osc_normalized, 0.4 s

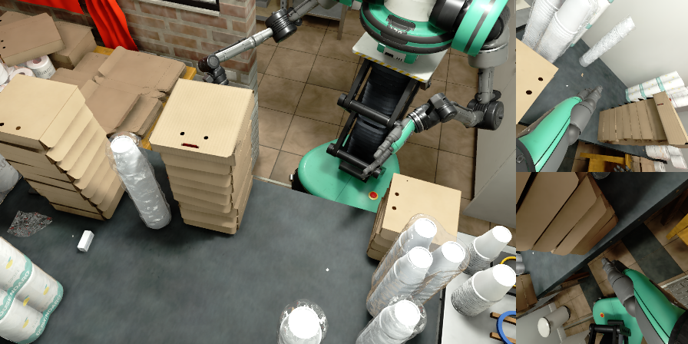R 465 -300 139, -29 90 -33, 59 -11 -80, 30, tips 56 104 74, 27 143 97, 4 154 102, -17 143 101, -40 122 86. L 481 99 326, 34 -93 -14, -82 -37 44, 30, tips 55 -104 75, 27 -143 97, 4 -153 102, -18 -145 98, -40 -123 85. Base. Camera 1200 274 1192, -45 -33 -83, -57 82 -2

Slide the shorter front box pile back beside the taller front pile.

[0.002, -0.002, -0.001, 0.000, 0.000, 0.000, 0.37, 0.000, 0.000, 0.000, 0.000, 0.000, 0.000, 0.000, 0.000, 0.000, 0.000, 0.000, 0.000, 0.000, 0.000, 0.000, 0.002, -0.002, -0.001, 0.000, 0.000, 0.000, 0.39, 0.000, 0.000, 0.000, 0.000, 0.000, 0.000, 0.000, 0.000, 0.000, 0.000, 0.000, 0.000, 0.000, 0.000, 0.000, -0.094, 0.225, 0.120]
